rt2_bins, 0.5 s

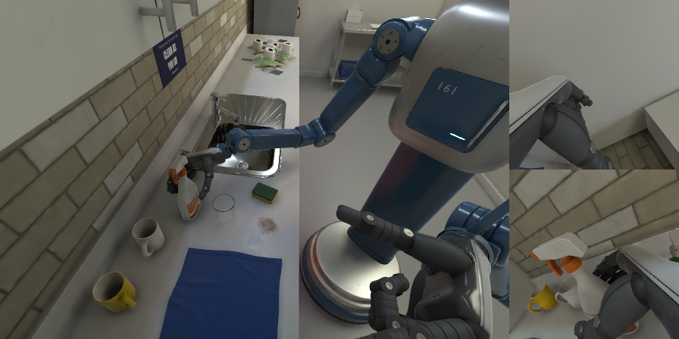R 783 -451 126, 71 56 -43, 62 -79 1, 95, tips 21 8 177, 30 125 178, 6 125 178, -18 126 173, -39 128 155. L 753 101 480, 69 -71 14, -72 -70 4, 97, tips 21 16 175, 22 -143 178, 9 -62 105, -14 -57 94, -30 -55 85. Camera 924 109 760, -45 -56 -70, -80 60 3

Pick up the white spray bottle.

0 129 127 109 128 128 128 76 128 128 128 128 128 128 128 128 128 128 128 128 128 128 128 128 128 128 128 128 128 73 128 128 128 128 128 128 128 128 128 128 128 128 128 128 128
